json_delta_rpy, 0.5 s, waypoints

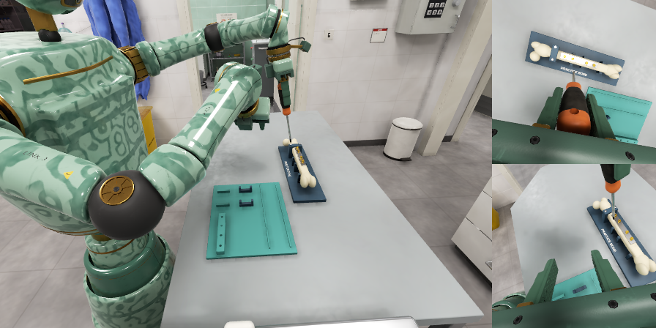R 477 119 1070, 1 71 -71, 100 -1 1, 50. L 565 253 1100, 20 0 -98, 24 -97 5, 33. Base. Camera 572 -495 1345, -15 82 -54, 99 16 -3

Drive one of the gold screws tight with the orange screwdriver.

{"right": {"position": {"x": 0.0, "y": -0.1, "z": 0.1}}, "left": {"position": {"x": 41.5, "y": 32.4, "z": -3.8}, "rotation": {"roll": -0.9, "pitch": 8.9, "yaw": 47.4}, "grip": 0.00}, "base": {"forward": 0.0, "left": -0.1, "turn_left": 0.0}}
